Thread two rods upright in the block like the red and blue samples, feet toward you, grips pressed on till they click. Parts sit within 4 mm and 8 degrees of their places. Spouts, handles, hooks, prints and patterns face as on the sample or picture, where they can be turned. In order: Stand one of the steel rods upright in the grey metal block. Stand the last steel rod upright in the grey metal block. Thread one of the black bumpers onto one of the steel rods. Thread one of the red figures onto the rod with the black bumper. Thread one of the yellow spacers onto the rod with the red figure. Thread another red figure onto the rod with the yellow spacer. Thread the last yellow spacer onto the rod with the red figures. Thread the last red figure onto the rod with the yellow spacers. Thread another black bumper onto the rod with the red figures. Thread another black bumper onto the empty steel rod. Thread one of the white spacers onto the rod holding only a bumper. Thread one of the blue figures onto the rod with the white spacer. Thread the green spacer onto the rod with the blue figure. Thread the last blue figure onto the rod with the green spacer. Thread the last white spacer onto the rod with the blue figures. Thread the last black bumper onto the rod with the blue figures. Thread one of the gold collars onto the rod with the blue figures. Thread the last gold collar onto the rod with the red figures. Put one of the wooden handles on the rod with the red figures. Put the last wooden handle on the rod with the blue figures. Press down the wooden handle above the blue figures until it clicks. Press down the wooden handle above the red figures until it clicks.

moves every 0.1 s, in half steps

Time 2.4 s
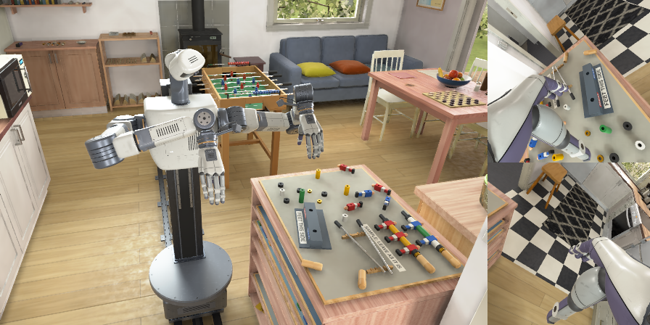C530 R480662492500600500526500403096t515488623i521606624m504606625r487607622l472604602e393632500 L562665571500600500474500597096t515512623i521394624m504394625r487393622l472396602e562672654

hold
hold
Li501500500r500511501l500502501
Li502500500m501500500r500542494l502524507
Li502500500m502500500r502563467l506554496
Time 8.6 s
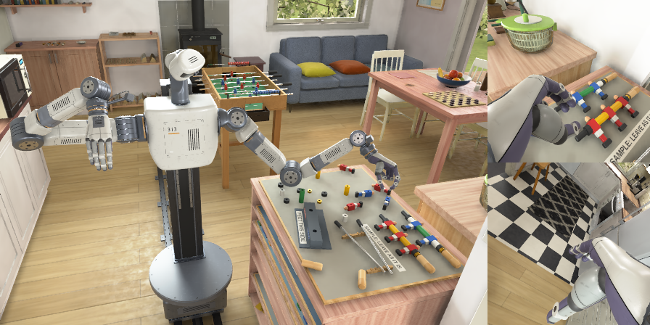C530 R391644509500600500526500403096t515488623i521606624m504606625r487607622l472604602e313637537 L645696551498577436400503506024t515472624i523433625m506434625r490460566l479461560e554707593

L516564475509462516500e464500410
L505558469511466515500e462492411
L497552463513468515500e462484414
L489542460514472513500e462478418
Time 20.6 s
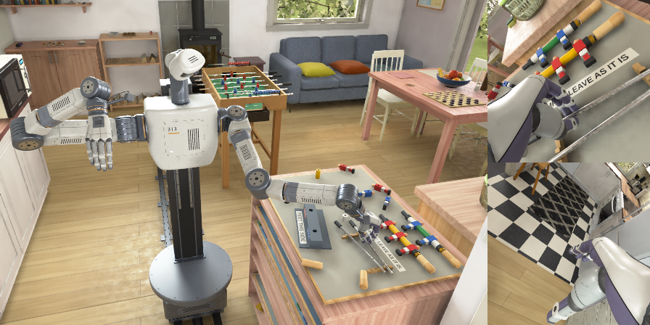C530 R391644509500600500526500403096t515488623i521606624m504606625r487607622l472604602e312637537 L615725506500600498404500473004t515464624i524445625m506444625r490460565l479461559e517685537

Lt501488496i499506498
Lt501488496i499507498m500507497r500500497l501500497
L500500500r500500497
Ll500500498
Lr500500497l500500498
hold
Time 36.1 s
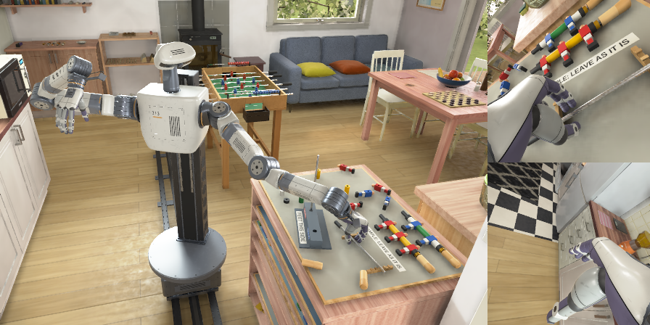C530 R341644574500600500482500402096t515488623i521606624m504606625r487607622l472604602e282637633 L604725506501600501407501462024t515473624i524434625m506433625r490460566l479460559e521679556

hold
Lt500495500i500504500m500505500
hold
Li500505500m500505500
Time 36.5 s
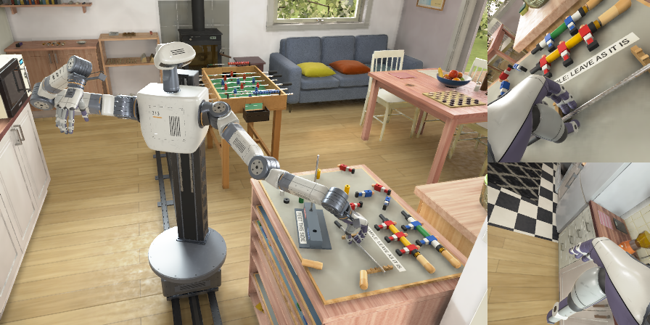C530 R341644574500600500482500402096t515488623i521606624m504606625r487607622l472604602e282637633 L604725506501600501407501462016t515468624i524437625m506438625r490460566l479460559e521679556

Lt500496500i500505500m500505500
Lt500496500i500505500m500505500
Lt500496500i500505500m500505500
Lt500496500i500505500m500505500
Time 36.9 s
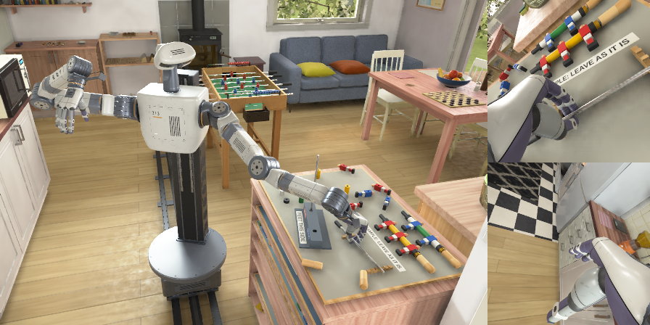C530 R341644574500600500482500402096t515488623i521606624m504606625r487607622l472604602e282637633 L604725506501600501407501462007t515465624i524443625m506443625r490460566l479460559e521679556

Lt500496500i500505500m500500499
Lt500501500m500499500
Lt501495498i499502499m500503499
Lt501489496i499504498m500506498r500500497l500500498
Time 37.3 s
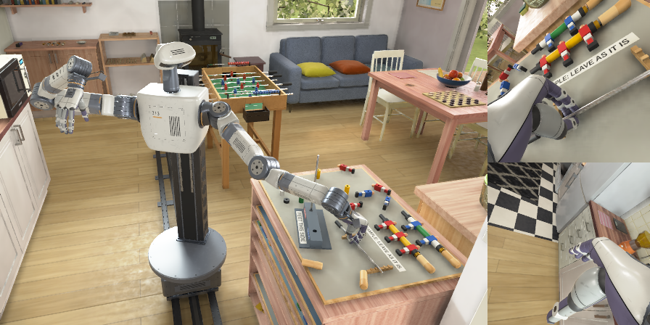C530 R341644574500600500482500402096t515488623i521606624m504606625r487607622l472604602e282637633 L604725506501600501407501462004t515464624i524445626m507444625r490460566l479460559e521679556

Lt501486495i498505497m499507497
Li499506498r500500497l500500497
Li499506498m499507497r500500497
Lr500500497l501499498
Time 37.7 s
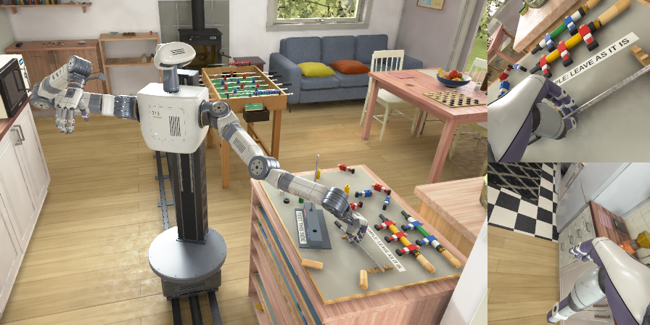C530 R341644574500600500482500402096t515488623i521606624m504606625r487607622l472604602e282637633 L604725506501600501407501462002t515462624i524445625m506445625r490460562l479460556e521679556

Lr500500497l501499498
hold
L500498500r500499497l500500498
L500484500
L500468500r500499498l500500498
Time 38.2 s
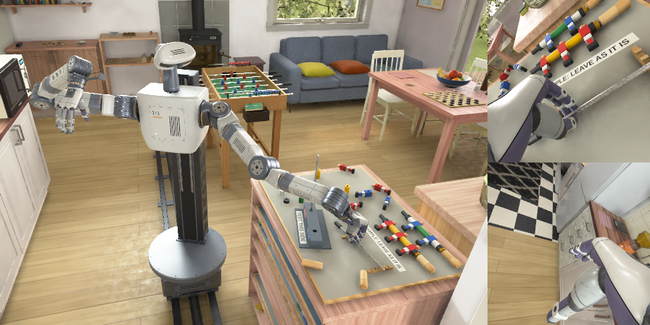C530 R341644574500600500482500402096t515488623i521606624m504606625r487607622l472604602e282637633 L604724506501600501407501462002t515462624i524446625m506445625r490459558l479460553e521679556

L500456500
L500450500t501493498r499499498l500499498
L500456500
L500468500r500499499
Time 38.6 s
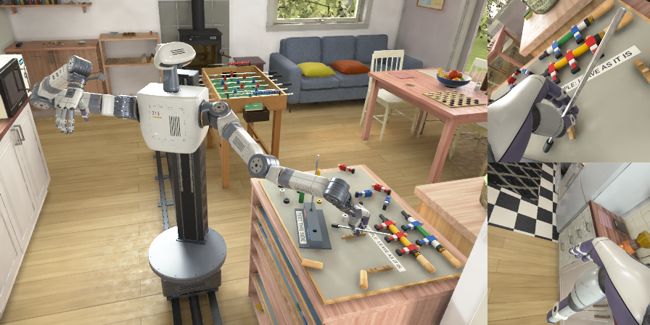C530 R341644574500600500482500402096t515488623i521606624m504606625r487607622l472604602e282637633 L604714506501600501407501462000t515456622i523448625m506448624r490458556l478459551e521676555

L500484500t500502502i500502501m501501502r500501510l501502509
hold
L500500500t500503501i500501500m500499500
Lt500497499i499502499m500501499r500500501l500500501
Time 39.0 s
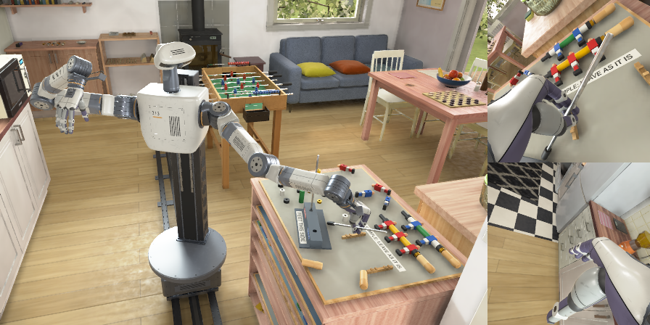C530 R341644574500600500482500402096t515488623i521606624m504606625r487607622l472604602e282637633 L604712506501600501407501462000t515460624i524448626m506449625r490459566l479461560e521675555

Lt501491497i499503498m499503498r500500497l500500497
L500508496496498498500t501489496i499505498m499505498
L500516493492496498500i499505498r500500497
L499520491491496496500t501490497i499506498m500505498r500500497l501499498
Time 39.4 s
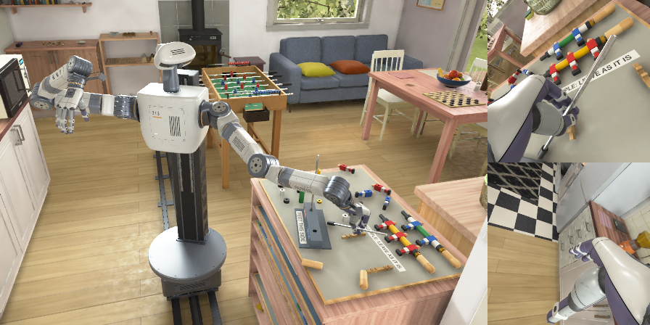C530 R341644574500600500482500402096t515488623i521606624m504606625r487607622l472604602e282637633 L604714505502600498408501461000t515457623i524449625m505450624r490459563l479461557e521676555

L499520491491496496500t501491497l501499498
L498522489491496496500i498506498r500500497l501499498
L499520491491494496500t501490496i498506498l500500498
L500522488491494496500r500499497l500500498
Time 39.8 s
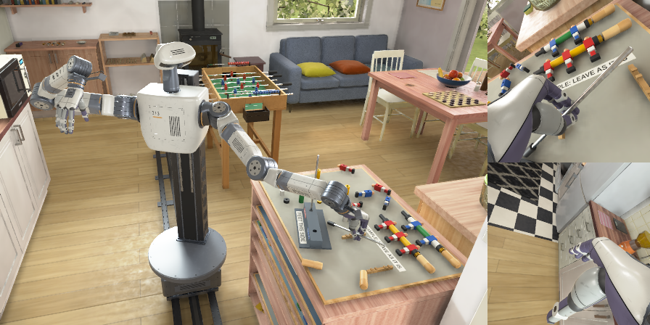C530 R341644574500600500482500402096t515488623i521606624m504606625r487607622l472604602e282637633 L604718503505599491409501458000t515457624i524449625m506450625r490459559l479460554e519679555

L500522488491496496500t501492497l500500498
L502522487493498495500t500496499i499504499m500502499r500499498l500499498
L502520487494498497500t500497499i499503499m500501499r500499499l500499499
L504516486r500499500
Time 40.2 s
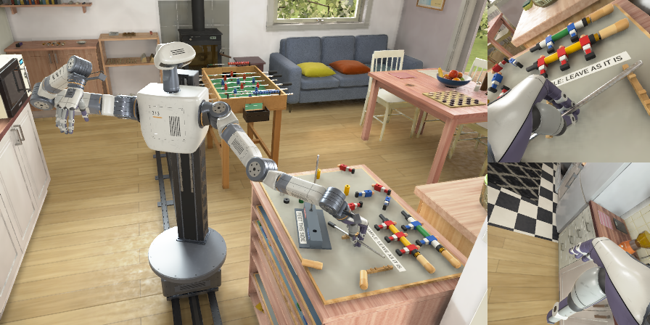C530 R341644574500600500482500402096t515488623i521606624m504606625r487607622l472604602e282637633 L604723500508599486410501456000t515458624i524450626m506450625r490458557l478459552e519681556

L505514488497498499500i499502499l500500501
L503508494t500499500i500501500m500501500
Lt500501500i500499500m500499500r500501500l500501500
Lt500503500i500496500m500497500l500500499
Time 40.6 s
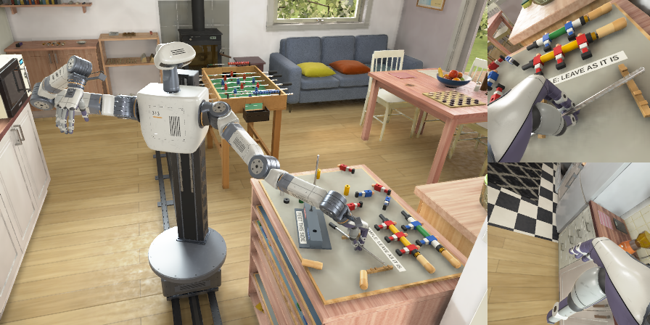C530 R341644574500600500482500402096t515488623i521606624m504606625r487607622l472604602e282637633 L605725498509598485411501455000t515459624i524448626m506450625r490458557l478459552e521678556

Lt500505500i501494501m500495500
Lt500512499i500484499m500488500r500501504l500500502
Lt500513500i501483498l500501503
Lt500507500i500490498m500493501
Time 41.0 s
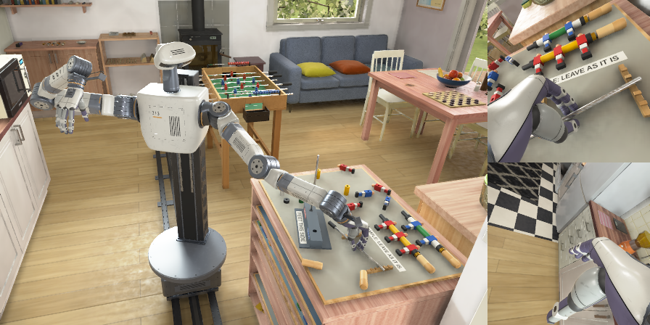C530 R341644574500600500482500402096t515488623i521606624m504606625r487607622l472604602e282637633 L605725498509598485411501455017t515470624i524438625m506439624r490460560l478460554e521678556

Lt500500501i500498500r500500502l501502503
Lr500500502l501501503
Lt500498500i500502500l501501503
Lr500500502
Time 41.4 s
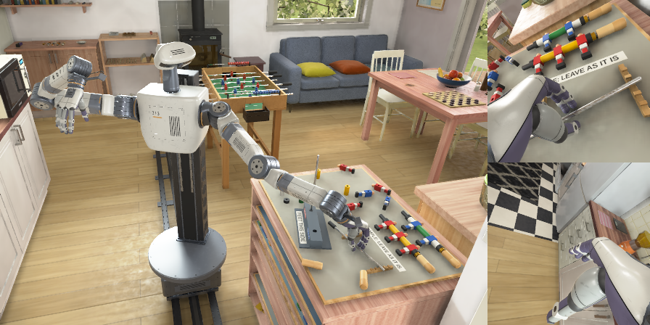C530 R341644574500600500482500402096t515488623i521606624m504606625r487607622l472604602e282637633 L605725498508598485411501455019t515470624i524436625m506436626r491460564l479462558e521678556

Li500501500r500500502l500500502
Lr500500502
Lr500500502
L498500501
L495500507504500502500
L492498514507498505500
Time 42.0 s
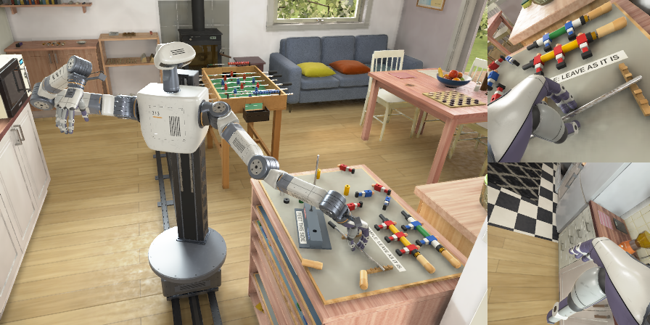C530 R341644574500600500482500402096t515488623i521606624m504606625r487607622l472604602e282637633 L604725499508599486411501455019t515470624i524436625m506436626r491460566l479461559e521679556

L489498518510498506500
L488498519511498507500
L489498520511498507500
L489496520511498507500
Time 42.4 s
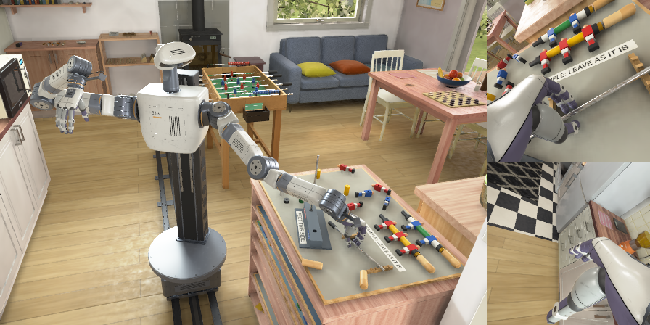C530 R341644574500600500482500402096t515488623i521606624m504606625r487607622l472604602e282637633 L602725503503600493411500453019t515470624i524436625m506436626r491460566l479461559e520679556

L489498518510500506500
L493498516509500504500
L494500510
hold
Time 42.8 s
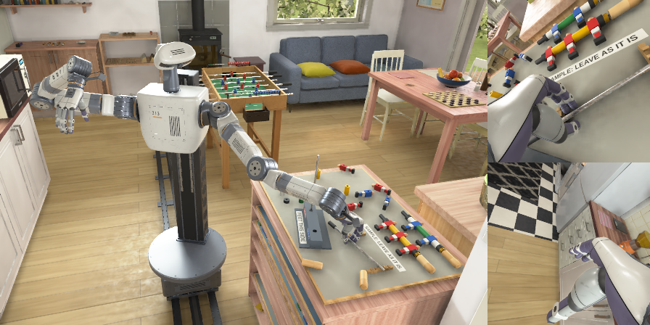C530 R341644574500600500482500402096t515488623i521606624m504606625r487607622l472604602e282637633 L600724507500600499412500453019t515470624i524436625m506436626r491460566l479461559e520680555

hold
hold
L503500501
Lt500495500i500505500m500506500
hold
